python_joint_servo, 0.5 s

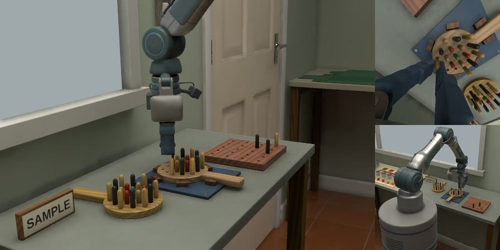R joints 9 59 78 1 43 -35, 676 -96 881, -1 1 -100, -44 90 1, 8. Torso joints 282. Base. Camera 236 839 1200, 37 -90 -25, -93 -38 -2
arm.servo_j([0.149, 1.032, 1.369, 0.010, 0.745, -0.607])
arm.gripper.move(0.008)
torso.move(0.282)
base.move(0.000, 0.000, 0.000)

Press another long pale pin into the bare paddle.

arm.servo_j([0.149, 1.047, 1.369, 0.010, 0.727, -0.606])
arm.gripper.move(0.000)
